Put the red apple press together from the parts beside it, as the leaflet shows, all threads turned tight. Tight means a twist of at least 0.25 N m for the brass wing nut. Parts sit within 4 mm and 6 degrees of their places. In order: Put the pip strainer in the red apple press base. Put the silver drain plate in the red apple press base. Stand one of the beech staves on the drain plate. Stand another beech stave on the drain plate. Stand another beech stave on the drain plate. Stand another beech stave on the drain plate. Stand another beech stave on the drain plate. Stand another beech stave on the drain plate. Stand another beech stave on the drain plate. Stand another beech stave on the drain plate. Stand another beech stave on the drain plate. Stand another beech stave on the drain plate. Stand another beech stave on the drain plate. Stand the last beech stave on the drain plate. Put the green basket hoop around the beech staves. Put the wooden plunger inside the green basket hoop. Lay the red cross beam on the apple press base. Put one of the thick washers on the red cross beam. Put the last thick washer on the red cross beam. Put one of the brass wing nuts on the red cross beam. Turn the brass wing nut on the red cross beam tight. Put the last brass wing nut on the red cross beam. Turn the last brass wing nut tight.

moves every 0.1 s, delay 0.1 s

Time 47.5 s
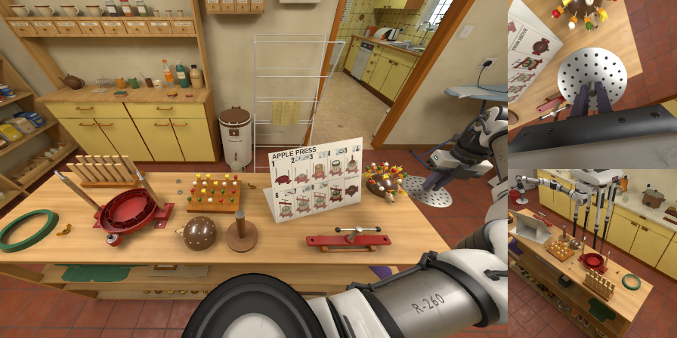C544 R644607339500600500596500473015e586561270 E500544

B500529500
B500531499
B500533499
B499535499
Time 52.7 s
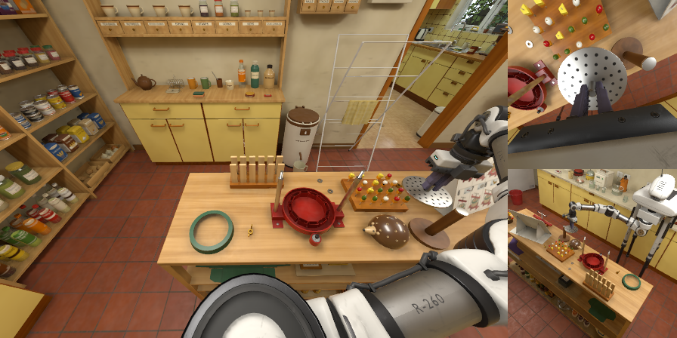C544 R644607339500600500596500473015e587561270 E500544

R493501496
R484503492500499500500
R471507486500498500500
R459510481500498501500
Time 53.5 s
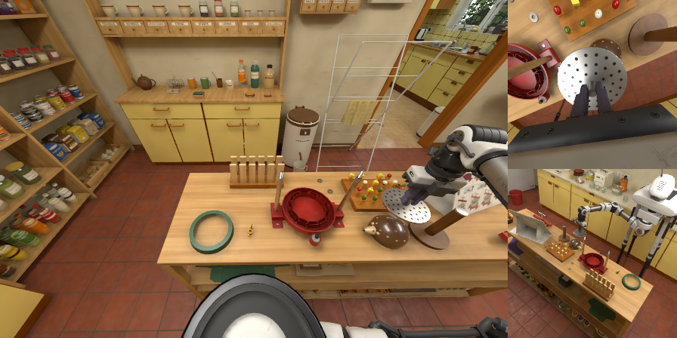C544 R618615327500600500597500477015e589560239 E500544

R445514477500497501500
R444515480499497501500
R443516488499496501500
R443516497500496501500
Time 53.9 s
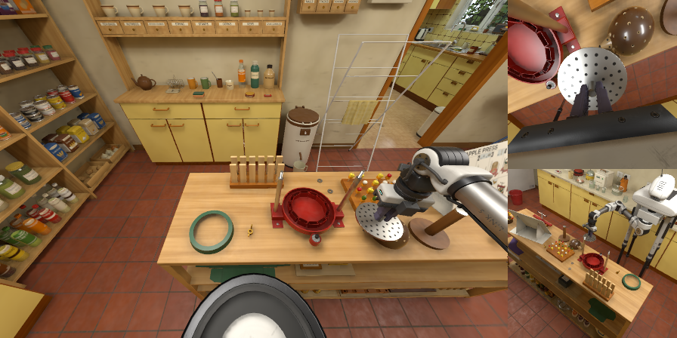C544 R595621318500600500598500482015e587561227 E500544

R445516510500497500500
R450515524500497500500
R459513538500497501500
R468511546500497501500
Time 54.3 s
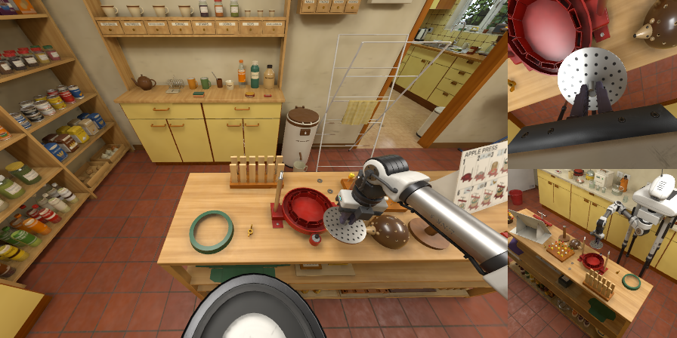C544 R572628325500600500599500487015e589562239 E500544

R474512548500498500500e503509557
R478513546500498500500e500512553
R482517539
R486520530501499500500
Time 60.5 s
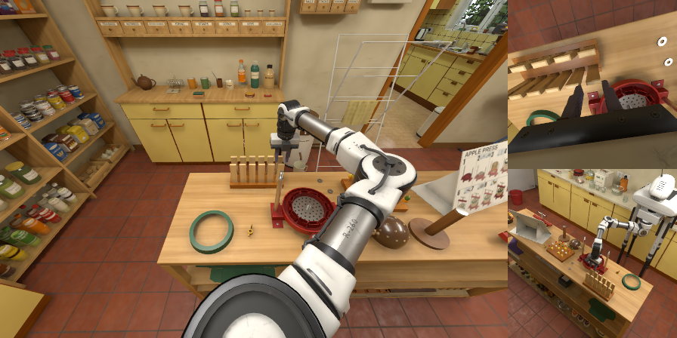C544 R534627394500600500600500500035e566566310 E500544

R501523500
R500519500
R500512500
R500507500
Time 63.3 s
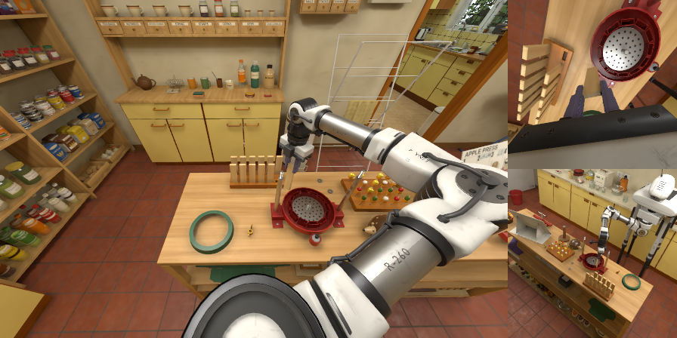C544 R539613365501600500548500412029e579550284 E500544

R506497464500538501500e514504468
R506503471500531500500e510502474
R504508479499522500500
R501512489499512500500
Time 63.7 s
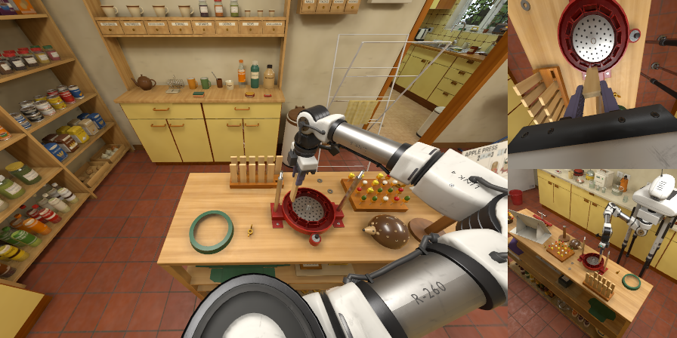C544 R541614352500600500504500400029e583551272 E500544

R500513497
R500509500
R500505500
hold
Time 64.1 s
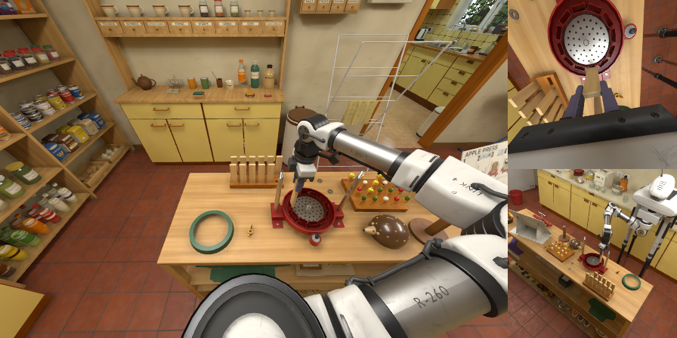C544 R541618351500600500500500400029e584552272 E500544

hold
hold
R499505501
R497511501
R497517501
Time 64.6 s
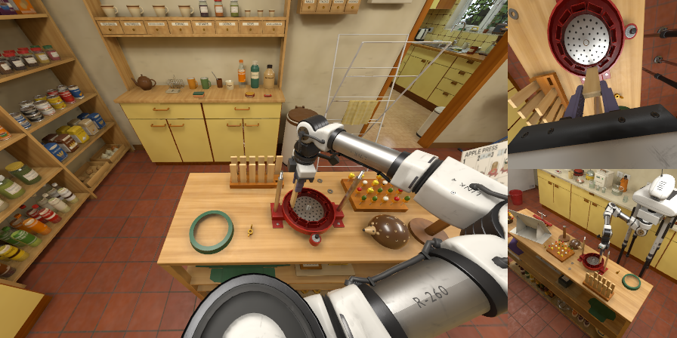C544 R541620351500600500500500400029e584553273 E500544

R499520501
R500517500
R500511500
R500506500
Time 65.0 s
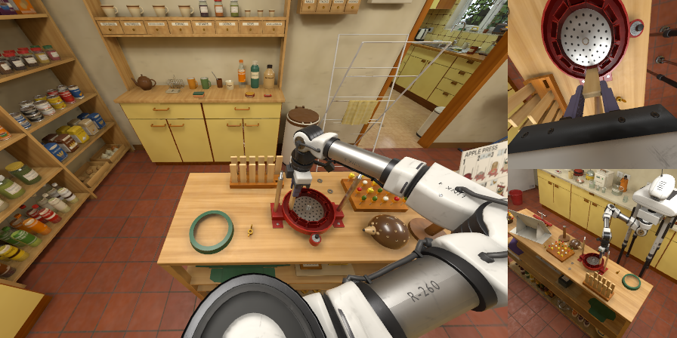C544 R540627351500600500500500400029e585556274 E500544

R500503500
hold
R500501500
hold
hold
R500501500500500500511
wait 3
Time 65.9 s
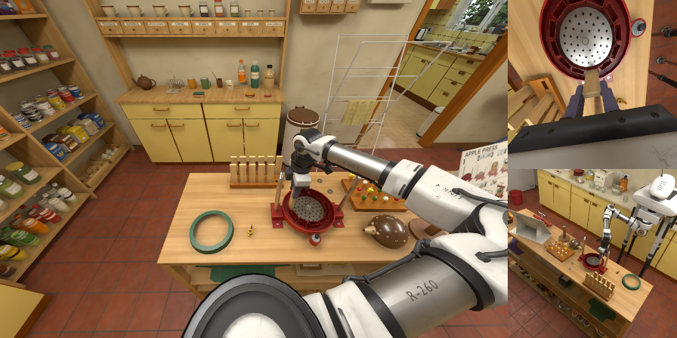C544 R540628352500600500501500400029e585556274 E500544

hold
hold
R500496500
R501488500
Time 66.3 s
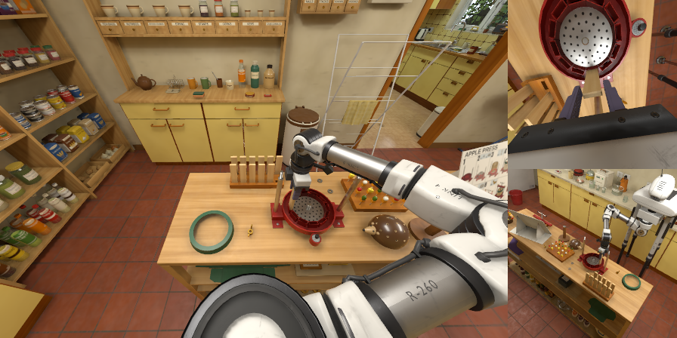C544 R540628352500600500501500400040e585556274 E500544

R501481500
R500477500
R497478506500494500500
R493481518500482500500
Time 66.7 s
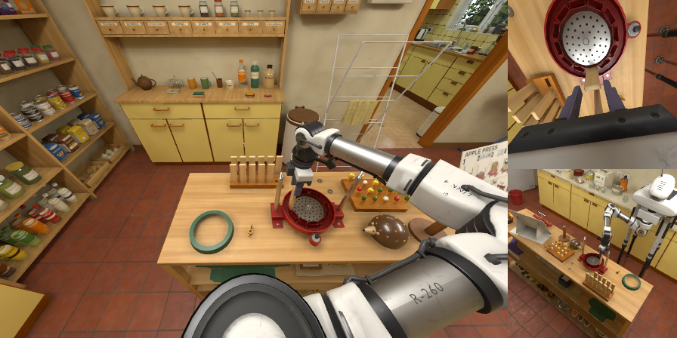C544 R540620352500600500502500400040e583552274 E500544

R488485528500471500495
R486488535500464500500
R485491538500460500500
R484493539500459500500
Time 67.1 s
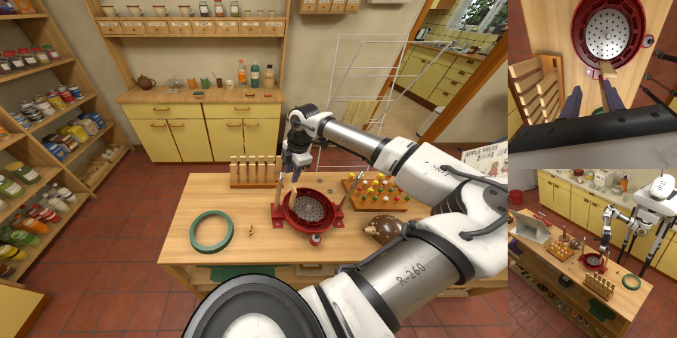C544 R535614365500600500545500411040e578554288 E500544

R484495539501459500500
R484498539501459500500
R484502539501459500500
R485508538501460500500
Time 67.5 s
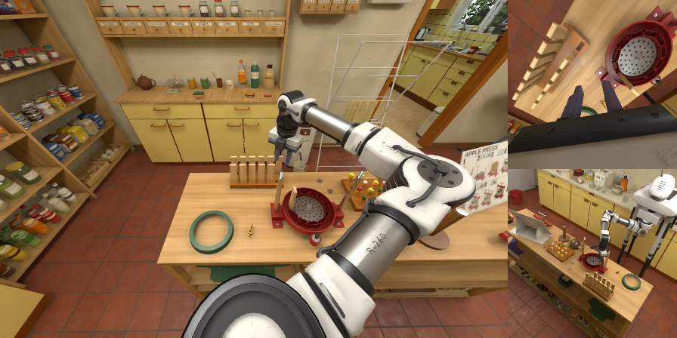C544 R528612382500600499589500454035e569559304 E500544

R487516532501466500500
R491524523501476500500
R495525513501486500500
R498521505500494500500
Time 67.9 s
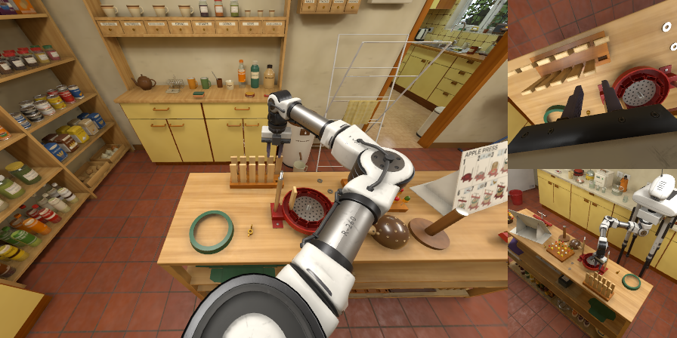C544 R523620394500600500600500497035e563565313 E500544

R500513501
R500507500501500500500
R500503500
hold
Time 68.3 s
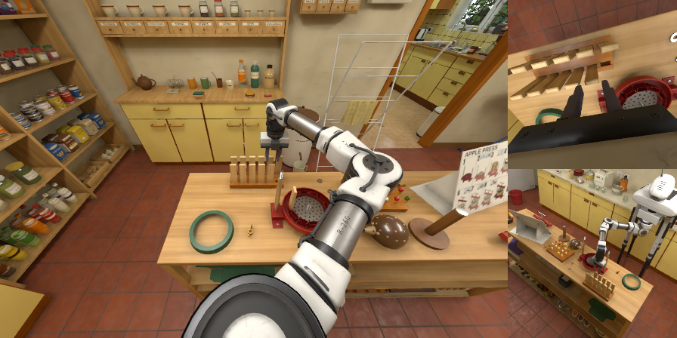C544 R523625394500600500600500500035e563567313 E500544

hold
R500506500
R499513499
R499520499
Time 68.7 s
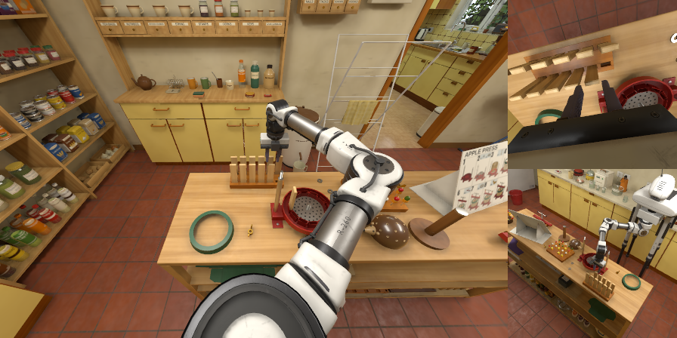C544 R523627394500600500600500500035e563568313 E500544

R500523500
R500519500
R499512500
R500507499
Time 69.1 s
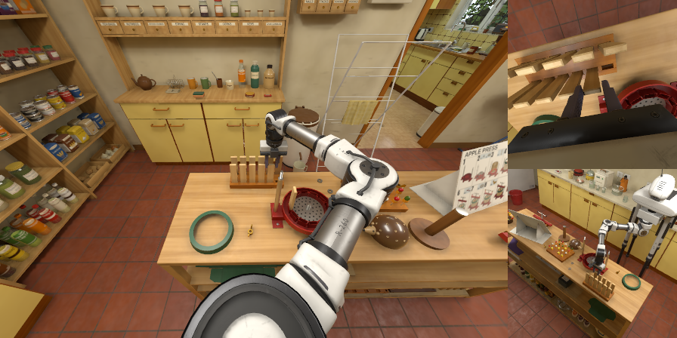C544 R523635394500600500600500500035e563572314 E500544

R500504500
hold
hold
R500500500500500500486
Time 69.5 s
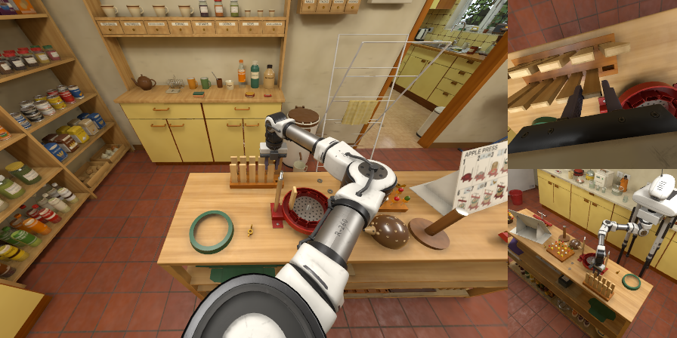C544 R523637394500600500600500500035e563572314 E500544

hold
hold
hold
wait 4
R500492500
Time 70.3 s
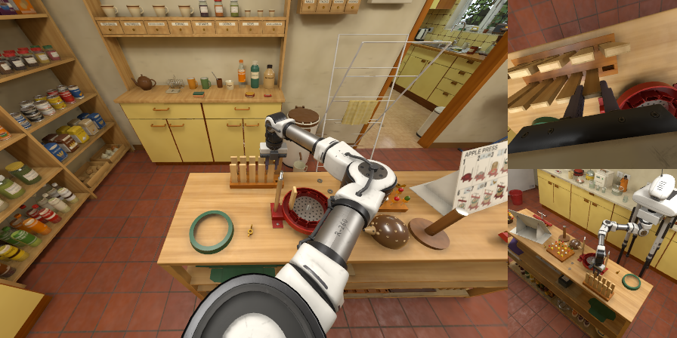C544 R523637394500600500600500500029e563572314 E500544

R500484500
R500476499
R502473498500499500500
R510475493500492500500e507493492
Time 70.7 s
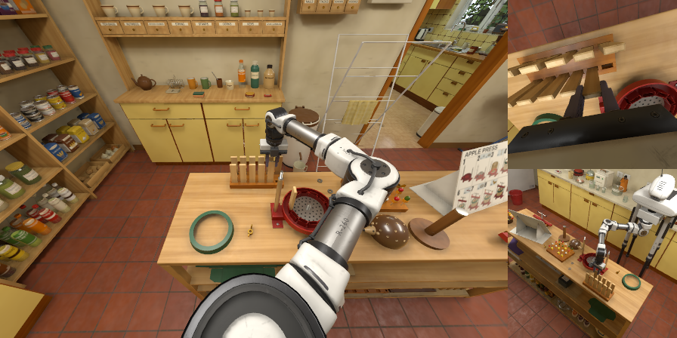C544 R523629394500600500600500500029e564568313 E500544

R520479485500484500500e515495484
R530482477500476500500
R538484472500470500500
R542486468499466500500
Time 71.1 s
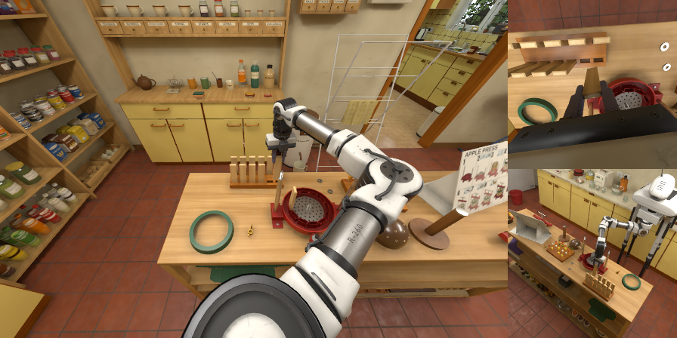C544 R533620386500600501596500528029e573566302 E500544

R544488466499464500500
R545489466500463500500
R546490465500462500500
R545491466500462500500
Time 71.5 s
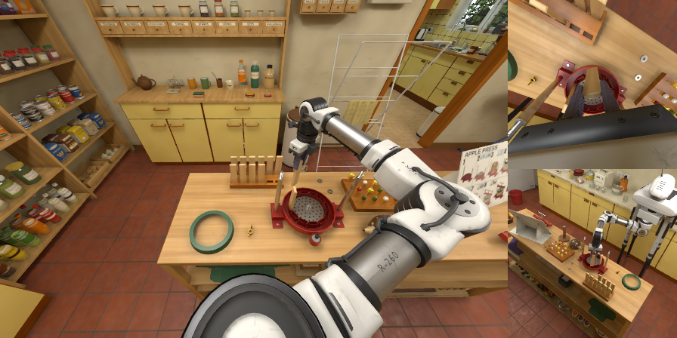C544 R552615372500600501568500573029e583565284 E500544

R544493467499464500500
R541496469499466499500
R537499472500469499500
R529504478500476500500
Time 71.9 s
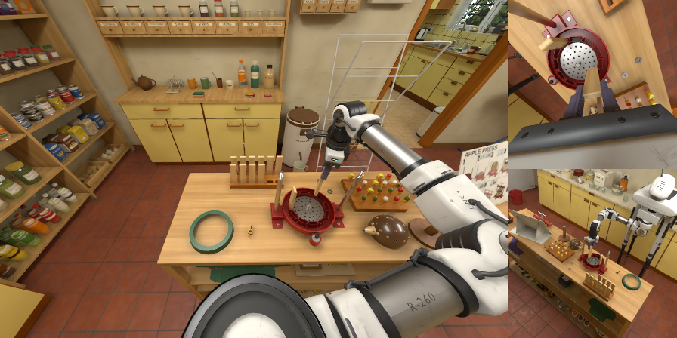C544 R571612357500600500521500598029e588567268 E500544

R521510485500483500500
R511513493500491500500
R503513497
R500509500
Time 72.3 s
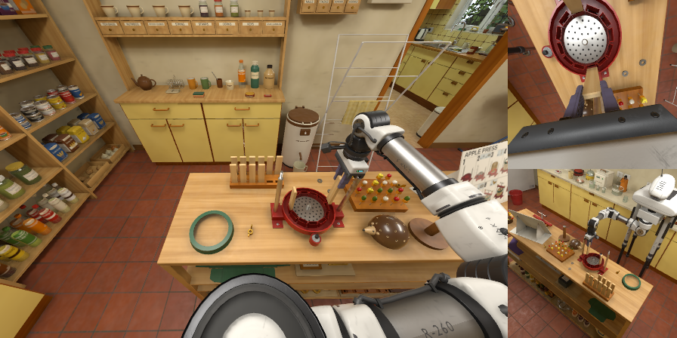C544 R578617352500600500500500600029e590570262 E500544

R500504501
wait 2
R500500500
hold
R500501499
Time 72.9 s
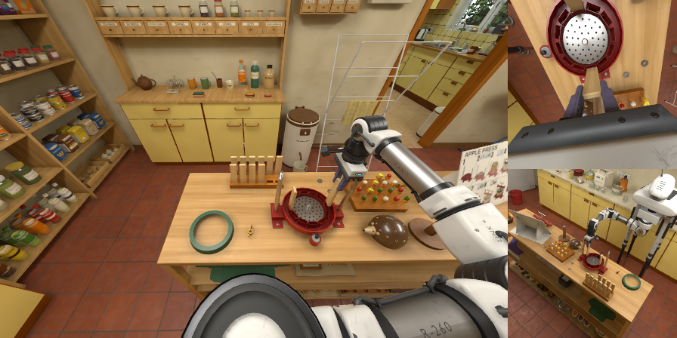C544 R578618352500600500501500600029e590571262 E500544

R500506498
R500511498
R500517498
R499520499
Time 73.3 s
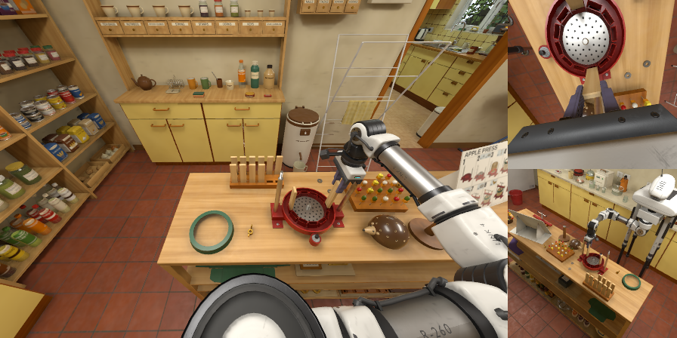C544 R578623351500600500501500600029e590573261 E500544

R500517500
R500512500
R500507499
R500504500
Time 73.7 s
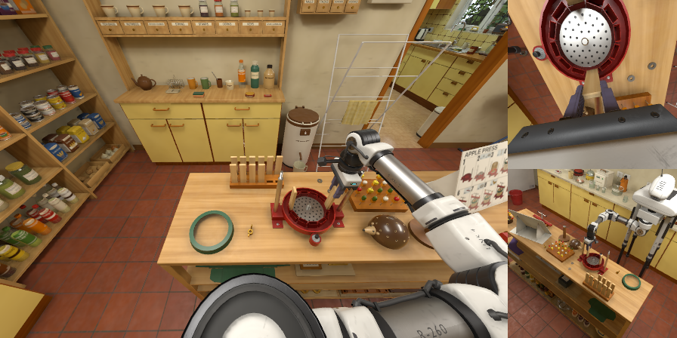C544 R578629351500600500500500600029e590576261 E500544

hold
hold
hold
R500501500500499500511
hold
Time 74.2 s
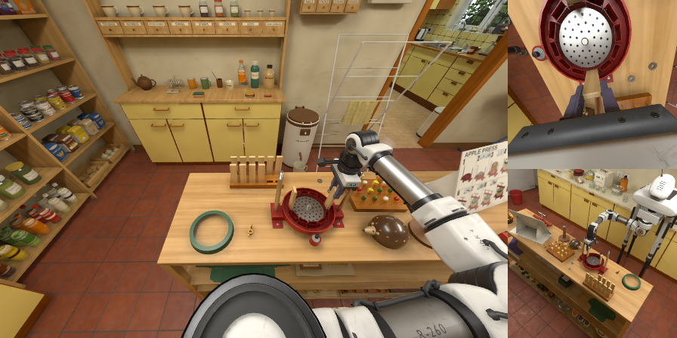C544 R578629351500600500500500600029e590576261 E500544

hold
hold
R500495500
R500487500
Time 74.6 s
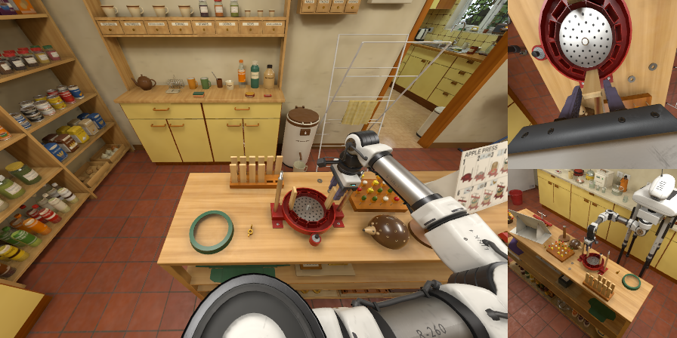C544 R578629351500600500500500600040e590576261 E500544

R500480500
R500475500
R492477510
R478483529
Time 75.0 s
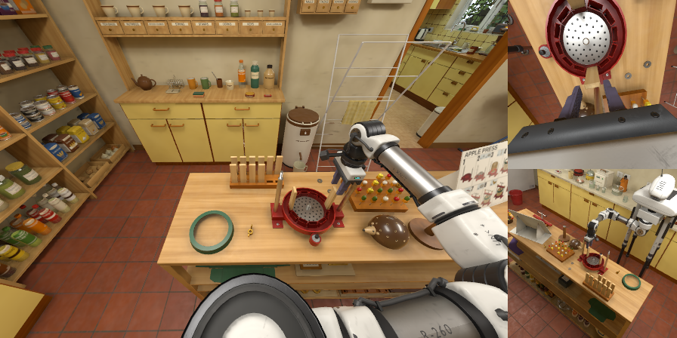C544 R577619353500600500500500600040e590571263 E500544

R467490543500500500486
R463495547
R463497547
R463499548
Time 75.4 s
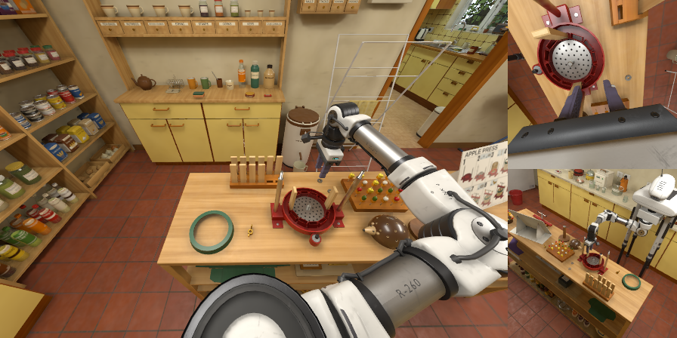C544 R562616372500600500500500600027e583568285 E500544

R462501549
R462502549
R464503547
R466504545
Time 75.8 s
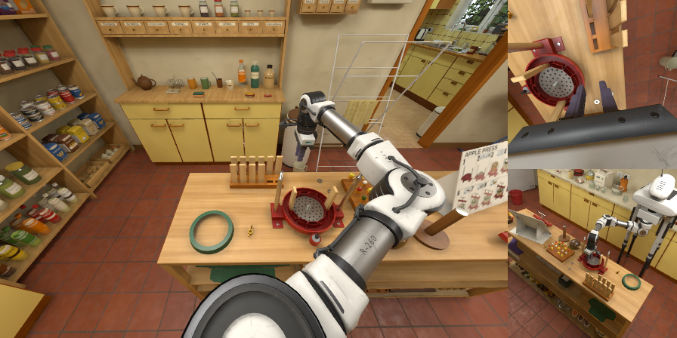C544 R546616393500600500500500600026e570568306 E500544

R470508540
R474514534
R483517524
R492517511
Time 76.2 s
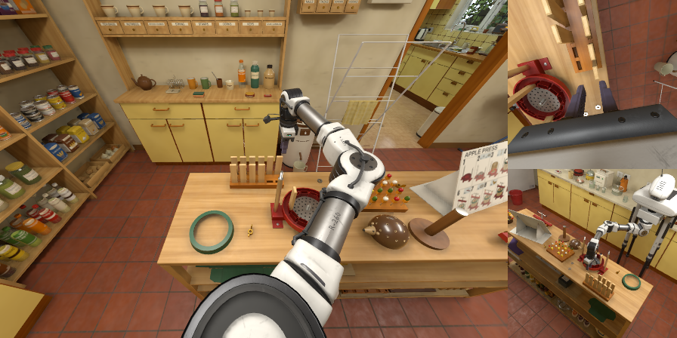C544 R534621408500600500500500600026e556570320 E500544

R499513503
R501508500500501500500
R501504500
hold
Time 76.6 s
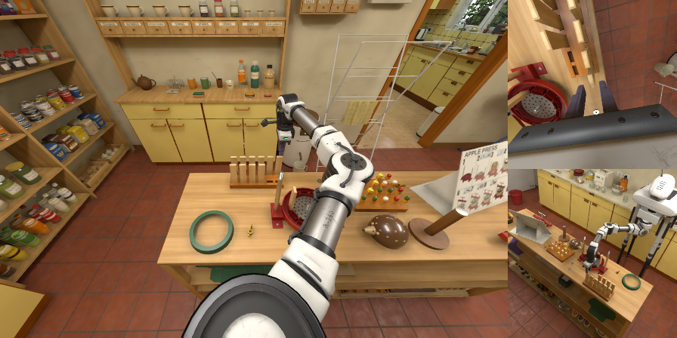C544 R534626408500600500501500600026e555572321 E500544

R500500500
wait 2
R499505499
R499511498
R500518499
